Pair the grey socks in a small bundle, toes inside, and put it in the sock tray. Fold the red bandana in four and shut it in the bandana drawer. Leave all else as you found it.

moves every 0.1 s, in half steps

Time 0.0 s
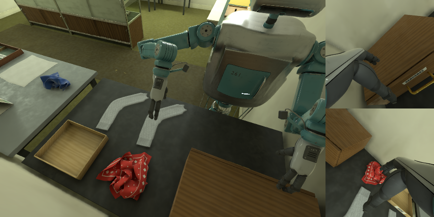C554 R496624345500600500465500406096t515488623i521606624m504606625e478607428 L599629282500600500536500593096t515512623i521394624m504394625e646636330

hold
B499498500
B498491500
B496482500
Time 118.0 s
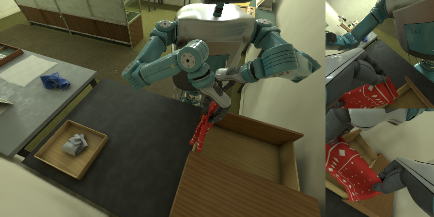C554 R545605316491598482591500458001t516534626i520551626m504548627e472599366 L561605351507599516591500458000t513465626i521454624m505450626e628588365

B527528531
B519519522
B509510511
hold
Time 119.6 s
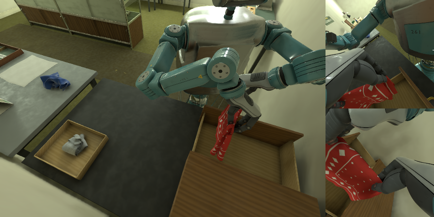C554 R559605310492598481593500463001t516534626i520551626m504548627e488599352 L573605345507599516593500463000t513465626i521454624m505450626e644587362

hold
hold
hold
hold
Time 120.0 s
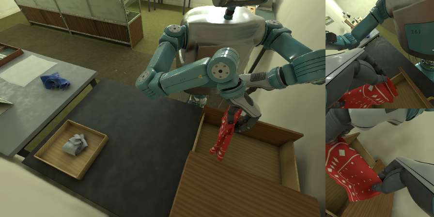C554 R559605310492598481593500463001t516534626i520551626m504548627e488599352 L573605345507599516593500463000t513465626i521454624m505450626e644587362

hold
hold
hold
hold
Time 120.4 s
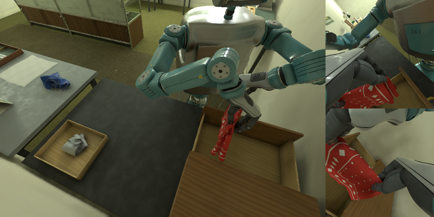C554 R559605310492598481593500463001t516534626i520551626m504548627e488599352 L573605345507599516593500463000t513465626i521454624m505450626e644587362

hold
hold
hold
hold
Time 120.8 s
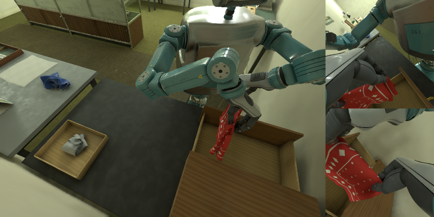C554 R559605310492598481593500463001t516534626i520551626m504548627e488599352 L573605345507599516593500463000t513465626i521454624m505450626e644587362

hold
hold
hold
hold
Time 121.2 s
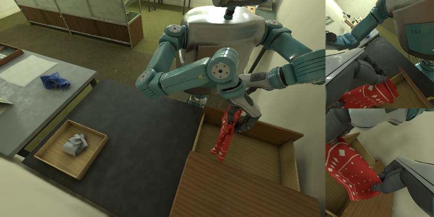C554 R559605310492598481593500463001t516534626i520551626m504548627e488599352 L573605345507599516593500463000t513465626i521454624m505450626e644587362

hold
hold
hold
hold
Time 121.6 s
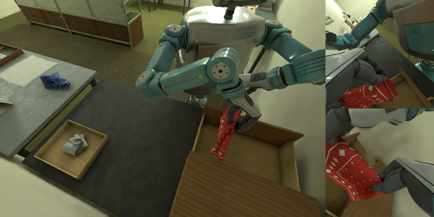C554 R559605310492598481593500463001t516534626i520551626m504548627e488599352 L573605345507599516593500463000t513465626i521454624m505450626e644587362

hold
hold
hold
hold
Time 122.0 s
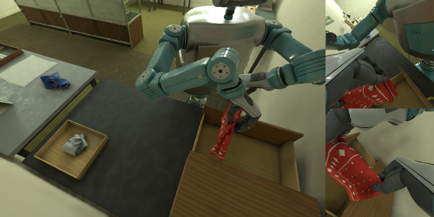C554 R559605310492598481593500463001t516534626i520551626m504548627e488599352 L573605345507599516593500463000t513465626i521454624m505450626e644587362

hold
hold
hold
hold
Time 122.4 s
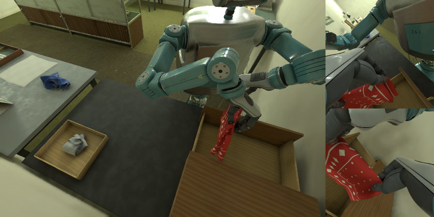C554 R559605310492598481593500463001t516534626i520551626m504548627e488599352 L573605345507599516593500463000t513465626i521454624m505450626e644587362

hold
hold
hold
R496514524 L496510521504500499500
R491532543 L491526540509500498500
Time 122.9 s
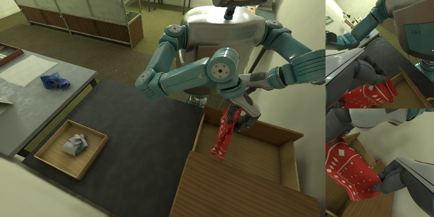C554 R559606311492598481593500463001t516534626i520551626m504548627e487599352 L573606347507598517593500463000t513465626i521454624m505450626e644588362

R481560541 L482556538512500496500
R475584526 L474582521513500494500
R470600514 L468596511513500494500
R469602510 L468600508515500496500e476550502
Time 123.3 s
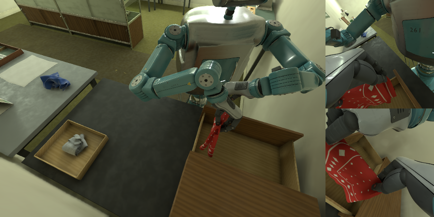C554 R554622318492598481593500462001t516534626i520551626m504548627e478610359 L568621353511596526593500463000t513465626i521454624m505450626e642598362

R469600510 L469600510515500496500m500504498
R478594508 L477594506512500496500
R512570493 L514568492507500497500t503487496i499505498
R554544477 L555542476504500499500t503485496i499506498m500505498
